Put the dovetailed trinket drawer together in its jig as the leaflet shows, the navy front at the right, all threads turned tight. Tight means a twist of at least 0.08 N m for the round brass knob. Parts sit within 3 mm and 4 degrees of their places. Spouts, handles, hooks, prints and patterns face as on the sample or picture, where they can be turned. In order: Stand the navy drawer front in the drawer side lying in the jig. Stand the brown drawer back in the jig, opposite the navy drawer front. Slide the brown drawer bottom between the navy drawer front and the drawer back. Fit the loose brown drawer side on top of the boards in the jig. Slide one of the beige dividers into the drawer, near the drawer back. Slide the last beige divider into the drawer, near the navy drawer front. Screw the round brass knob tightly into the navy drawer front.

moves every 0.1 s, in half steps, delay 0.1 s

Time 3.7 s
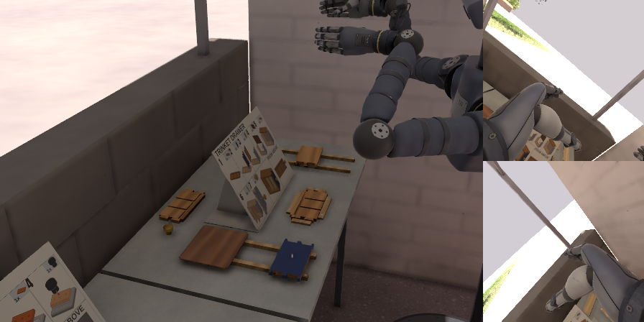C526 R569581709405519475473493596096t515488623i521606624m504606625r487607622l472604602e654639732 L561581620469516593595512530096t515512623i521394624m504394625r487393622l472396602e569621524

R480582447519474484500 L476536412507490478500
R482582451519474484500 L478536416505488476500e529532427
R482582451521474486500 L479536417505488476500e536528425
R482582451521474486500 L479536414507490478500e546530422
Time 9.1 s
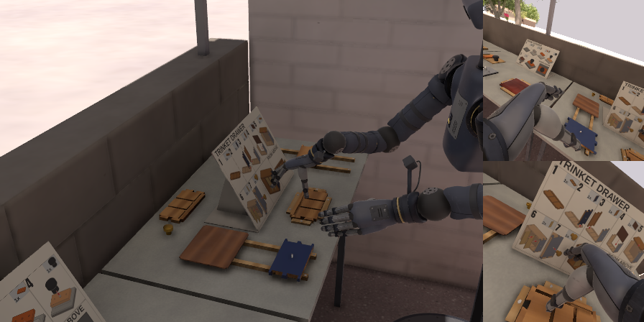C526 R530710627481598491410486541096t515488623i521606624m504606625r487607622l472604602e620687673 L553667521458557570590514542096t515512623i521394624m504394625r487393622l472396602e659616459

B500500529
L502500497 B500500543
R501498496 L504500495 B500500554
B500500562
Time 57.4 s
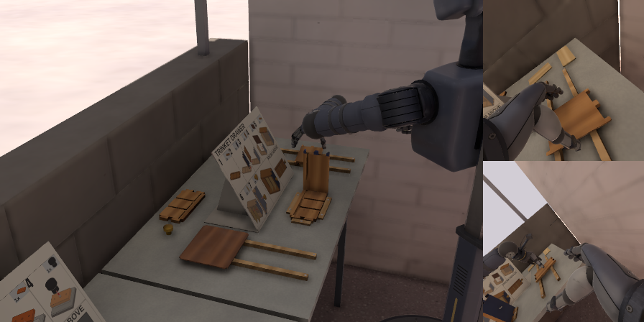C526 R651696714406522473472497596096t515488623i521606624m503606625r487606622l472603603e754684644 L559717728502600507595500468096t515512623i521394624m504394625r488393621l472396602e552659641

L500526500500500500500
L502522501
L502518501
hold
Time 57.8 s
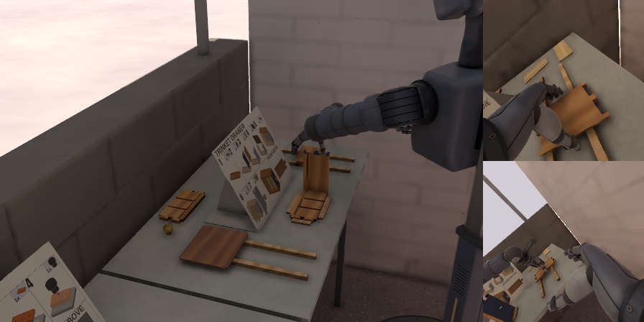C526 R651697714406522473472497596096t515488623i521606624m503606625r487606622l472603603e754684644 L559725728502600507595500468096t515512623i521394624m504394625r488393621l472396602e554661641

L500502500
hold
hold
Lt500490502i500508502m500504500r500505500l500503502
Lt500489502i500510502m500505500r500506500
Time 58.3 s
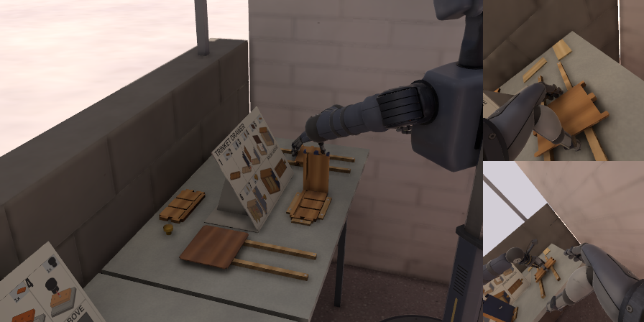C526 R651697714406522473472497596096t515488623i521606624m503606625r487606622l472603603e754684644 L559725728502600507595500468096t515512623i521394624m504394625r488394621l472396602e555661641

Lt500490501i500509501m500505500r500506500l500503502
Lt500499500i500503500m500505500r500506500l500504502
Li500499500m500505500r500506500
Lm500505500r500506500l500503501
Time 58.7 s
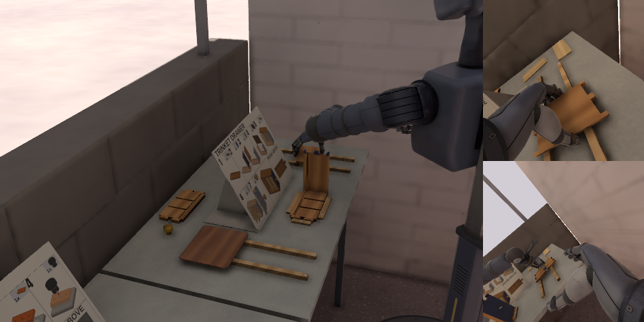C526 R651697714406522473472497596096t515488623i521606624m503606625r487606622l472603603e754684644 L559725728502600507595500468089t515505624i521402625m504400625r488402621l472401605e555661641

Lm500505500r500501500
Lm500505500
Lt500491502i500504501m500501500r500502501l500503502
Lt500480502i499509501m500503500
Lt500471501i499514502m500506500r500504501
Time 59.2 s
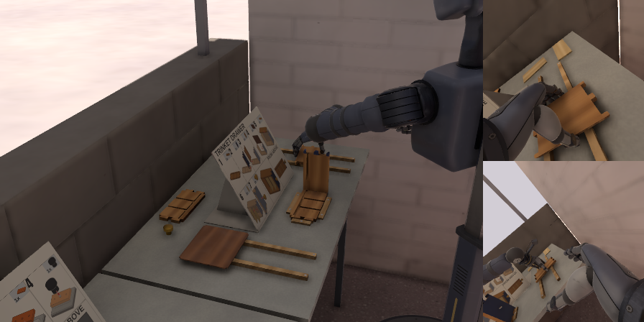C526 R651697714406522473472497596096t515488623i521606624m503606625r487606622l472603603e754684644 L559725728502600507595500468087t516505624i521402626m504403625r488404622l472404606e555661641

Lt500470500i499514501m500508500
Lm500509500
Li500515502
Lt499473500
Lm501509500
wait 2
Rt503501501i500501500m501501500
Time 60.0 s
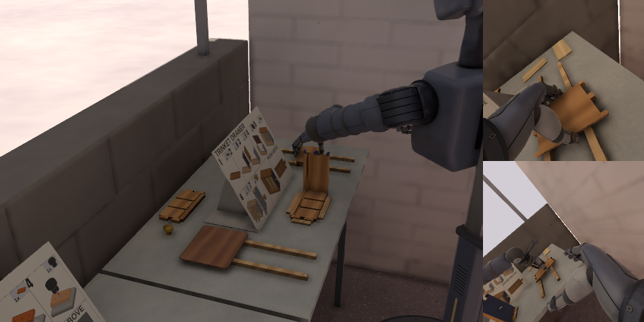C526 R651697714406522473472497596096t515488623i521606624m503606625r487606622l472603603e754684644 L559725728502600507595500468084t516502625i521402626m504403625r488404622l472406607e555661641

Rt526517503i501508497m501506500r500502499
Rt553547493i503523487m500521496r499511496l498504497
Rt557576474i505532478m500531490r498524488l495507495
Rt528589456i505529477m500537480r497529483l491514489
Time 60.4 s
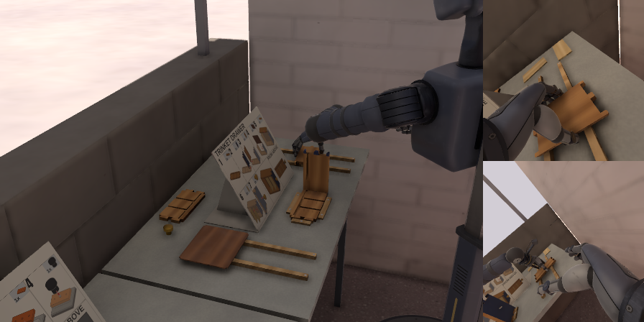C526 R651697714406522473472497596090t555515623i523619618m504620623r486613620l472604602e754684644 L559725728502600507595500468084t516502625i521402626m504403625r488404622l472406607e555661641

Rt489575457m500526482r497521486l489518483
Rm500514489r498510492l492514486
Rt486516490i501506494m500506494r498508492
Rt493505497i500504496r499507493
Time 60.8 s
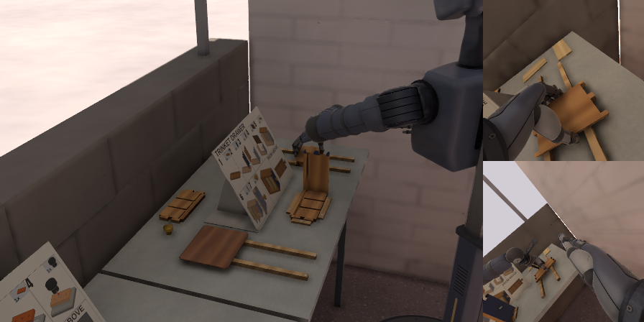C526 R651697714406522473472497596030t560601577i526640602m504652604r483639604l461619590e754684644 L559725728502600507595500468084t516502625i521402626m504403625r488404622l472406607e555661641

R494498501505498496500t496502500i500503496 L500492500
R483494500514494488500i500502497 L500470500
R474490501523492480500t498501500 L501448498501502498500
R470488503525490476500t500501499i500502497 L509436494506504495500
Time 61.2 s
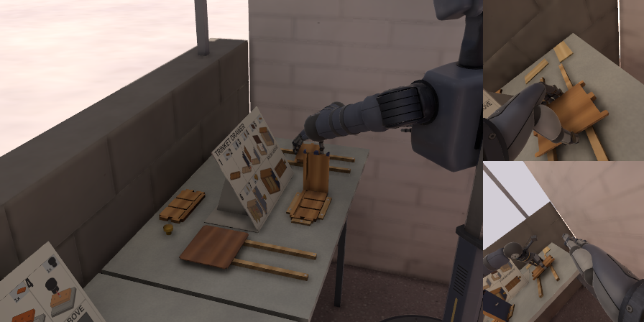C526 R648696714409530472468492594029t556603576i526642599m504653602r482645597l461620589e755683647 L559721728502600507595500467084t516502625i521402626m504403625r488403622l472406607e554660641

R470488503525490476500 L517432488512506491500
R470488500527490478500t501500499 L525434484516508485500e457484468
R471488498527490478500t498501500 L530438480520510480500e454488461
R471488498527490478500 L531438478522512481500e458494459
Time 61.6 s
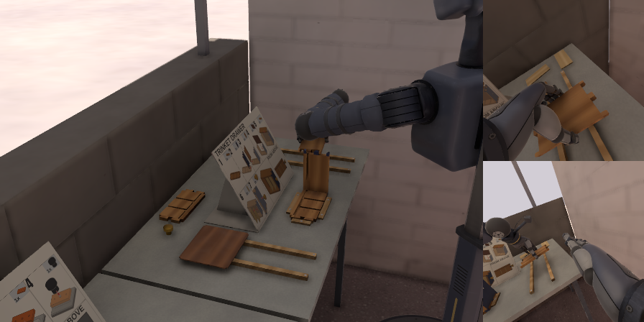C526 R641694715419553474457479588029t556604574i526641600m504654602r482645597l461620589e756675662 L565705725514597519592495461084t516502625i521402626m504403625r488403622l472406607e543656634

R470488500527490478500t501500500 L532440477522512481500t498473500e464496461
R469490502525490476500t501500500 L533440480520512480500
R469490502525490476500 L532440481520512480500
R472490501527490478500 L532440481522512481500
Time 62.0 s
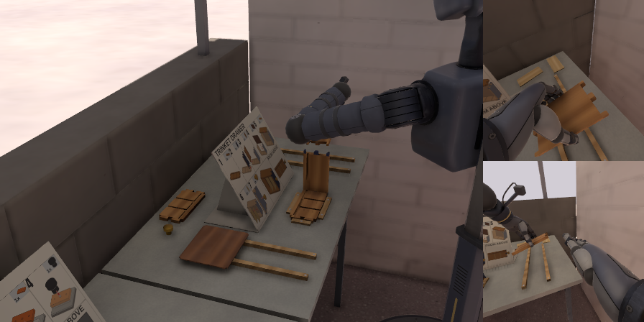C526 R635693715431569479447471580029t556604574i526641600m504654602r482645597l461620589e752677666 L572693721528591531587489453084t514502624i521403626m504403625r488403622l472406607e537656627

R470490500526490479500t501500500 L533440480522512481500
R470490500524490478500t499500500 L533440480522512481500
R468490499525490476500t499500500 L532440481522512481500e482492471
R468490499527490478500t499500500 L532442481522512481500t501473500r500504500
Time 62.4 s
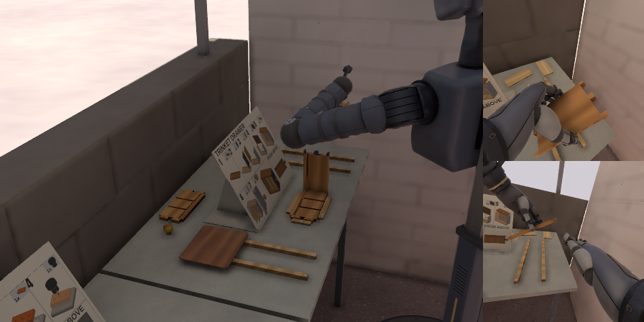C526 R629691716445583489436467569029t557603574i526641600m504654602r482645597l461620589e744679673 L579679717543580542581486443084t514502624i521403626m504403625r488403622l472406607e533656620

R470490497527490478500t499501500 L532440481522512481500
R470490497527490478500t498501500 L533442480520512480500
R470490500526490479500t499500500 L532440481522512481500
R470492500525490476500 L533440482522510481500
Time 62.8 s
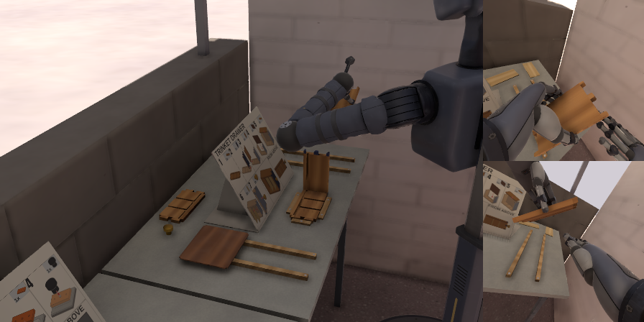C526 R623689716461592503425466557028t555604574i526641600m504654602r482645597l461620589e734680680 L587665713558565549573485434084t514502624i521403626m504403625r488403621l472406607e529655613

R474492498523490480500t501500500 L529448484518510483500
R483494500514494488500 L520466490513508490500e496496489
R491498498508496493500l499503497 L511482496506504495500
L504492498
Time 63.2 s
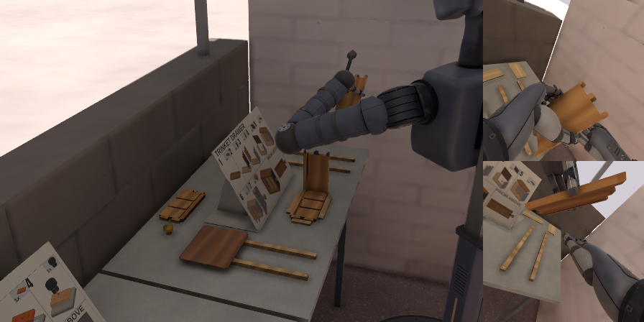C526 R618688717473595515417469547028t556604574i526641600m504654602r482645597l461620588e726679686 L593655710567552552567486427084t514502624i521403626m504403625r488403621l472406607e528655610

Lt502473500m500509500r500505501
R500500500t501500500l500502497
Rl500501498
Rl500500499 B500500502
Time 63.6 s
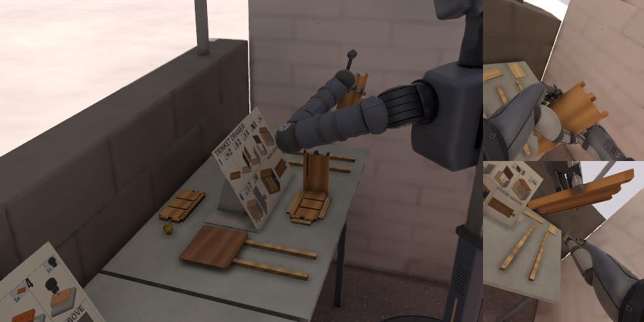C526 R618688717473595515417469547029t556604574i526641600m504654602r482645597l460623585e725679686 L593655710567552552567486427084t515502624i521403626m504403625r487404622l472406607e528655610

Rt498501500 B500500509
Rt499500500 B501500520
B501500532
R497500498 L497500498 B501500543
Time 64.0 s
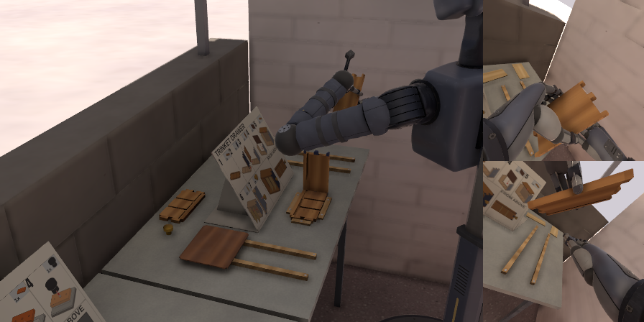C526 R611688715472595514415469542028t555604574i526641600m504654602r482645597l460623585e720679690 L587655707564552556571486431084t515502624i521403626m504403625r487404622l472406607e527655603

L495500496 B502500553
R497498498 B503500561
B502500567
R498500499 B502500572
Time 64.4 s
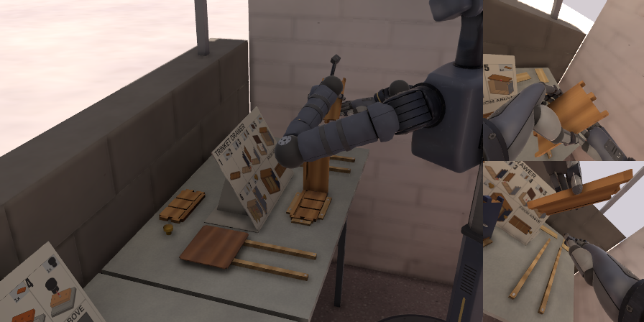C526 R592688707470595509409469529029t555604574i526641600m504654602r482645597l460623585e706679698 L569655695555552565581486443084t515502624i521403626m504403625r487404622l472406607e526655586

B503500575
B503500576
B502500575
B502500572
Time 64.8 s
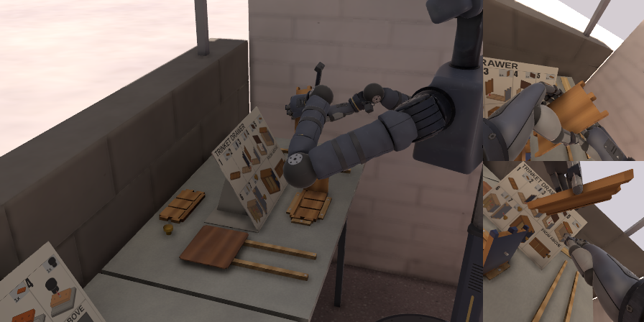C526 R566688689469595502405469507029t555604574i526641600m504654602r482645597l460623585e680679707 L546655672538552576592486463084t515502624i521403626m504403625r487404622l472406607e530655557

B503500568
B503500562
B502500554
B501500545
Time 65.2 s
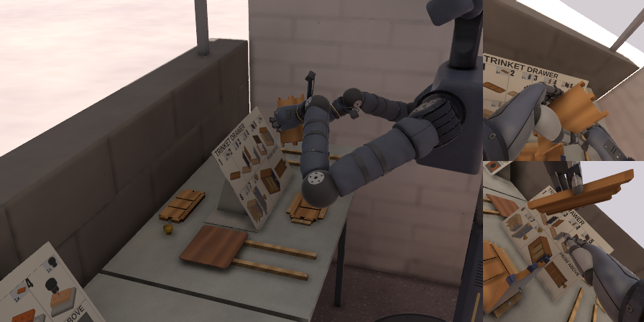C526 R548688669470595496406469487029t555604574i526641600m504654602r482645597l460623585e654679710 L532655649522552582597486483084t515502624i521403626m504403625r487404622l472406607e540655532

B501500534
R503498502 B501500523
L502498504 B501500512
R502500504
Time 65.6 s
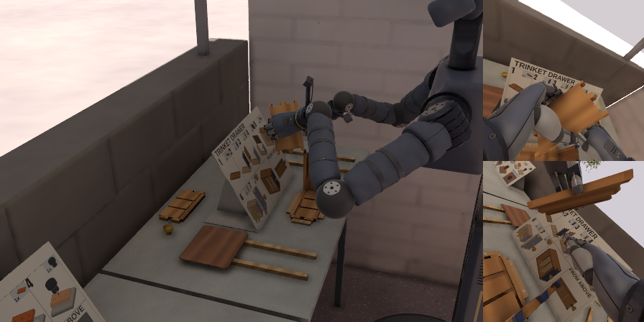C526 R541688659470595493407469478029t555604574i526641600m504654602r482645597l460623585e641679710 L527655637514552584599486492084t515502624i521403626m504403625r487404622l472406607e547655520

hold
R502500501
hold
hold
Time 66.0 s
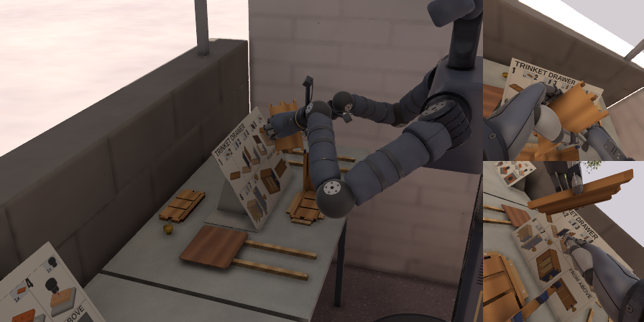C526 R541688659470595493407469478029t555604574i526641600m504654602r482645597l460623585e640679710 L527655637514552584599486492084t515502624i521403626m504403625r487404622l472406607e547655519

hold
Lt500474500r501504500
hold
hold
L502504497503500500500
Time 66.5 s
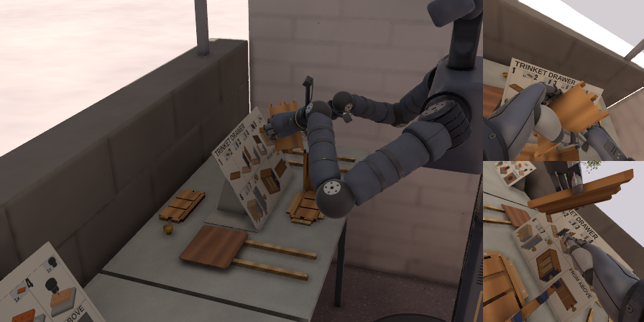C526 R541688659470595493407469478029t555604574i526641600m504654602r482645597l460623585e640679710 L527655637514552584599486492084t515502624i521403626m504403625r488404622l472406607e547655519

R500506497 L508534479514506501500
R500510497 L516566462526510502500
R499512494 L522580451533512502500
R499512494500498500500 L523580450533512502500
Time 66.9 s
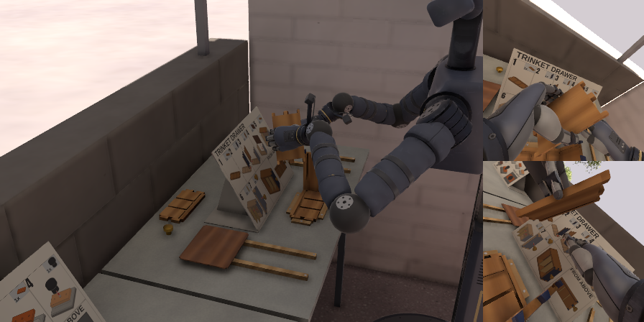C526 R540690659470595493407469478029t555604574i526641600m504654602r482645597l460623585e640679709 L529664632518541590598488486084t515502624i521403626m504403625r488404622l472406607e555661511

R500512497 L520580453533512502500
R500514500 L521580458533514502500
R501514498 L522582457533514502500
R500512497 L521580456533512502500
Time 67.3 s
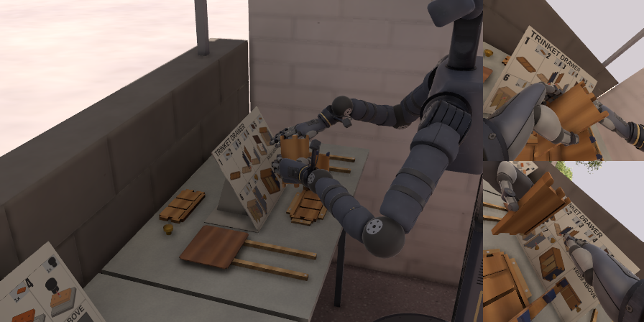C526 R540693658470595492408469478029t555604574i526642600m504654602r482645597l460623585e641681708 L534684621528515595596496472084t515502624i521403626m504403625r488404622l472406607e575669495

R498510496 L521580456533512502500
R498510496500498500500 L520576460532512501500e533534510
R500510497 L515562474522508501500e521530516
L507544490e509520514
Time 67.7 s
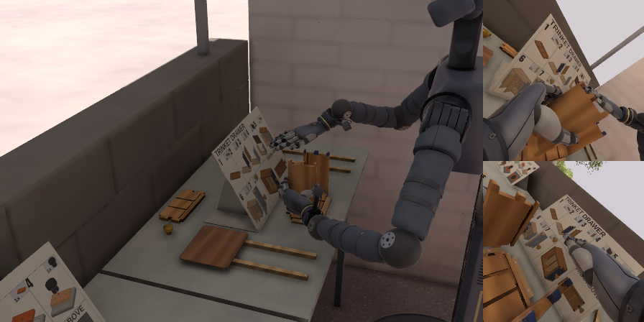C526 R540695657470595492408469477029t555604574i526642600m504654602r482645597l460623585e642681708 L539700612535495593594504465084t515502624i521403626m504403625r488404622l472406607e582676496

R502502501 L503520500503502500500
L502504501
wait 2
Li500512501r500504500
hold
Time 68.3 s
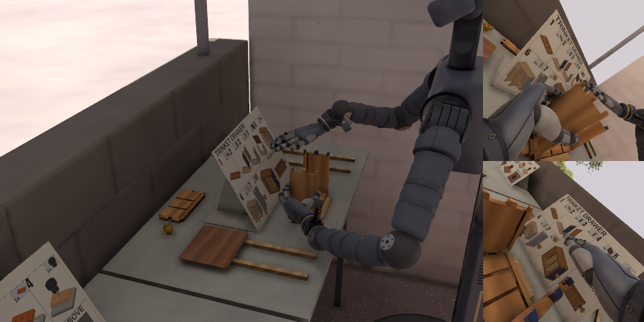C526 R540696657470595492408469477029t555604574i526642599m504654602r482645597l460623585e642681708 L539703612536494593593505464084t515502624i521403626m504403625r488404621l472406607e582677498

hold
Lm500510501
hold
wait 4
L500508500500498500500
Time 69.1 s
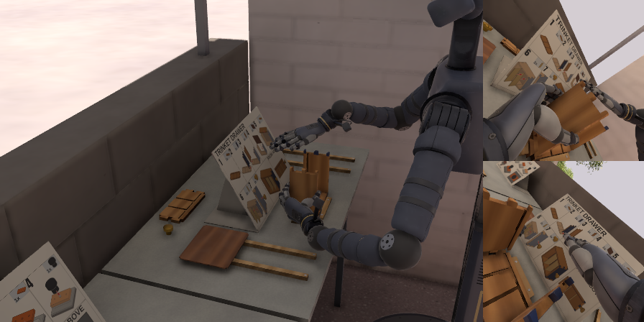C526 R540696657470595492408469477029t555604574i526642599m504654602r482645597l460623585e642681708 L539702612536494593593505464084t515502624i521403625m503403626r488403621l472406607e582677498

L500516497
L501512498
L500504500
hold
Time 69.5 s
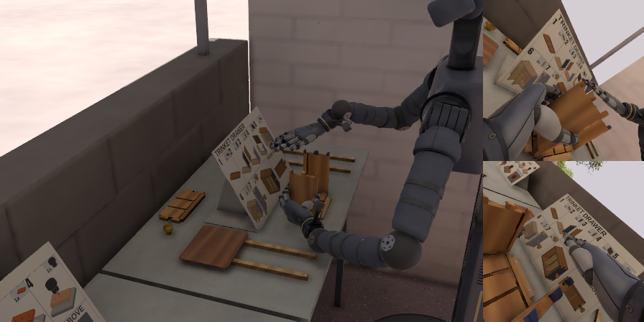C526 R540696657470595492408469477029t555604574i526642599m504654602r482645597l460623585e642681708 L539705612535494593594505465084t515502624i521403625m503403626r488403621l472406607e583678498

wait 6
L502500501
L502502501
L500506500
L500508500
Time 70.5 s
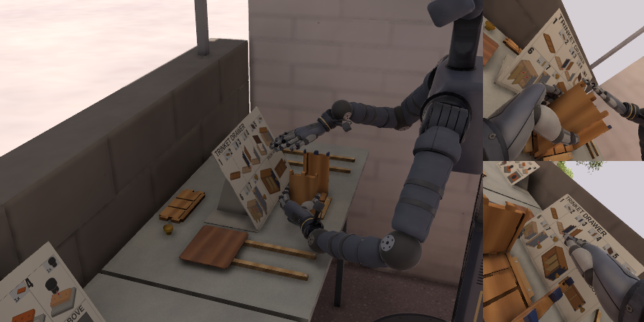C526 R540696657470595492408469477029t555604574i526642599m504654602r482645597l460623585e642681708 L539705612535494593594505465084t515502624i521403625m503403626r488404621l472406607e583679498

L500510500
L501510498
Ri501502497 L501512498
hold
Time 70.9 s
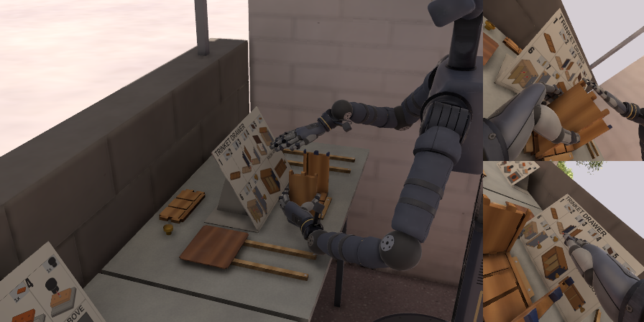C526 R540696657470595492408469477029t555604574i526642599m504654602r482645597l460623585e642681708 L539706612535493593594505465084t518502624i522402625m504403626r488404621l472406607e583679499

hold
hold
Ri500502497
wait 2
R494502461499492504500
R490506420497484508500
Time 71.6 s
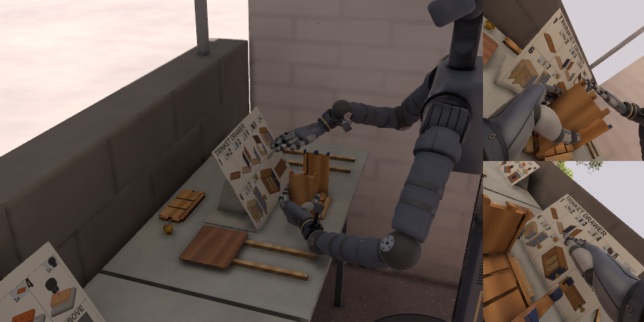C526 R540696654469595491409468475029t555604574i526641600m504654602r482645597l460623585e641682706 L539706612535493593594505465084t519502624i522402625m504403626r488404621l472406607e583679499

R489506404495480506500
R489506404495480506500
R489506404494482508500
R489506407494482508500
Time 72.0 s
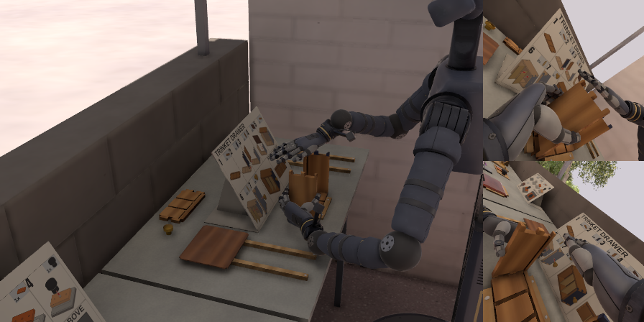C526 R538697635466593484414463464029t555604574i526641600m504654602r482645597l460623585e636686700 L539706612535493593594505465084t519502624i522402625m504403626r488404621l472406607e583679499

R489506407494480508500
R490508410495480506500
R491512418495484506500
R492518431495486506500
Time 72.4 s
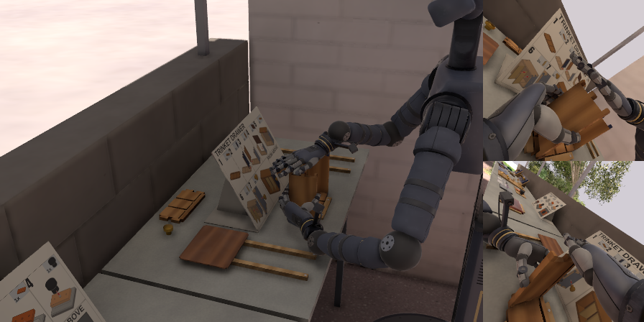C526 R535699614464590475423457454029t555604574i526641600m504654602r482645597l460623585e629689690 L539706612535493593594505465084t519502624i522402625m504403626r488404621l472406607e583679499

R496524459
R498528489
R500528500t499500500 L500516500
R502528501 L499520502
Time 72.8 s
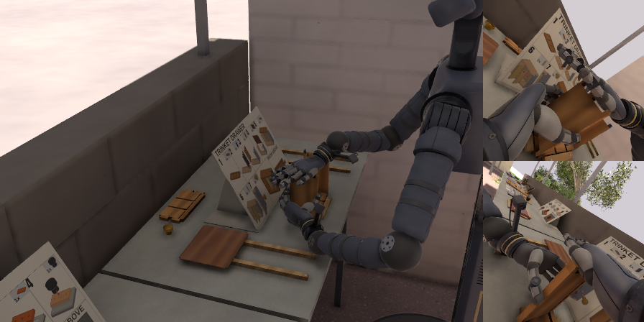C526 R534704607464589472426455451028t555604574i526641600m504654602r482645597l460623585e627691684 L539707612536493593593506465084t518503624i522403625m504404626r488404621l472406607e583680499

R500530500t499501500 L497516500
R502536501r500501499 L497516500
R502542504
R499546504t501500500l500499501
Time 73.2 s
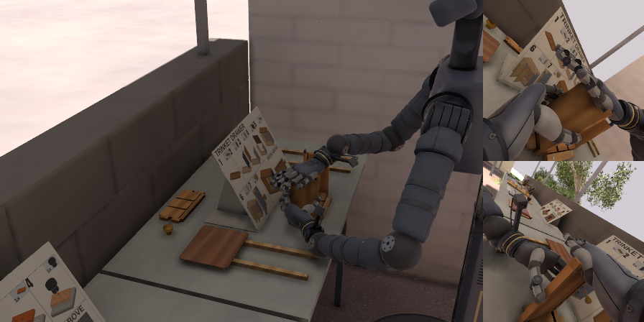C526 R535706606463589472426454450028t555604574i526641600m504654602r482646597l460623585e627692684 L539708611535493593593506465084t519503624i522403625m504403626r488404621l472406607e583680500

R498546506t502499501r500499501 L494510501
R498544506 L494506501500500497500
R501542506t501499501r500499501l501499501
Rr500500499l501499502
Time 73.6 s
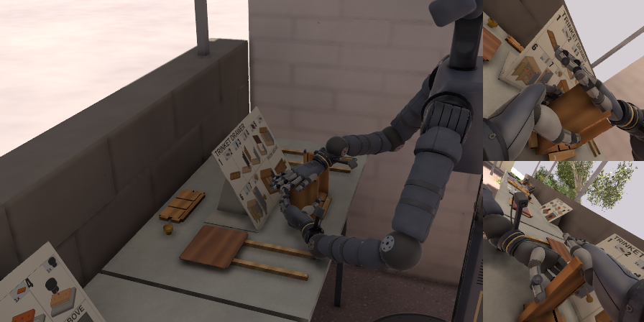C526 R534708606464589472426455450029t556604574i526641600m504654602r482645597l460622585e628692684 L539709612535493593594505465084t518503624i521403625m503403626r488403621l472406607e583680500

Rt500499500
Rr500499500l500500501
R502536504t500500501l499502498
R503518502t500501500 L497500500
